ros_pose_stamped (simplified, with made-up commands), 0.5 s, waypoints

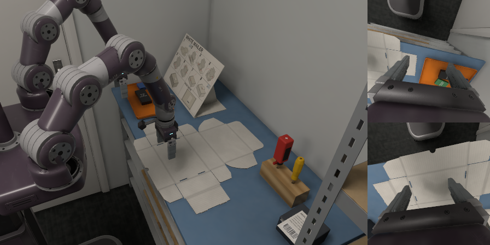R 449 -30 120, 0 0 -100, 0 100 0, 94. L 389 336 193, 0 0 -100, 0 100 0, 94. Base. Camera 105 -848 956, 36 69 -63, 89 -45 1
right_pose: {position: {x: 0.4488, y: -0.0302, z: 0.1202}, orientation: {x: 0.000, y: -1.000, z: 0.002, w: 0.001}}
right_gripper: {position: 0.0940}
left_pose: {position: {x: 0.3894, y: 0.3359, z: 0.1927}, orientation: {x: 0.000, y: -1.000, z: 0.002, w: 0.001}}
left_gripper: {position: 0.0940}
base: {forward: 0.0000, left: 0.0000, turn_left: 0.000}

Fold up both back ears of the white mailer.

right_pose: {position: {x: 0.5070, y: -0.1152, z: 0.1102}, orientation: {x: 0.000, y: -0.999, z: 0.001, w: -0.047}}
right_gripper: {position: 0.0750}
left_pose: {position: {x: 0.4922, y: 0.2957, z: 0.1427}, orientation: {x: 0.001, y: -0.999, z: 0.000, w: -0.054}}
left_gripper: {position: 0.0710}
base: {forward: 0.0001, left: 0.0003, turn_left: 0.000}
